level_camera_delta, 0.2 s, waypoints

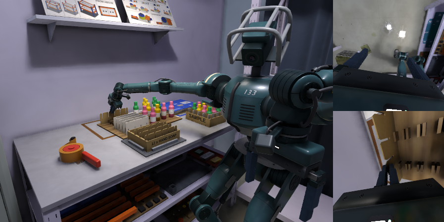R -380 422 1368, -38 84 39, 59 54 -60, 7. L 216 273 340, 0 100 0, -46 0 89, 110. Base. Camera 512, 0 29 96, 100 0 0

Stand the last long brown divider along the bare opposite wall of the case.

R499501500500500500497 L500500500 B500500500
